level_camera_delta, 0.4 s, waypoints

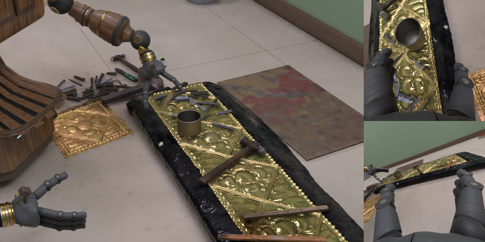R -287 885 1003, 88 8 47, 43 25 -86, 126, tips 0 -75 145, 23 74 147, 0 74 147, -23 74 147. L -66 973 1672, 39 77 -51, -92 33 -20, 126, tips 0 76 145, 23 -74 147, 0 -74 147, -23 -74 147. Camera 1136, 0 54 84, 100 0 0

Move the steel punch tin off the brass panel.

R500500500 L562480478458474522500
